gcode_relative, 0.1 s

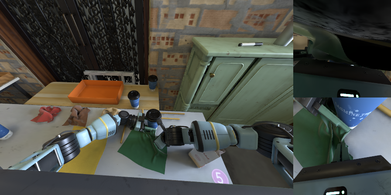R 411 -50 24, 31 28 -91, 72 -70 3, 2. L 494 -27 39, -4 -96 -26, 100 -4 -1, 59. Base. Head 3 45. Camera 161 5 629, 71 4 -71, 5 -100 0

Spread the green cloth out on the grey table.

T1 G91 G1 X0.0 Y0.0 Z0.0 A0.0 B0.0 C0.0 S0.4
T2 G91 G1 X0.0 Y0.0 Z0.0 A0.0 B0.0 C0.0 S52.8
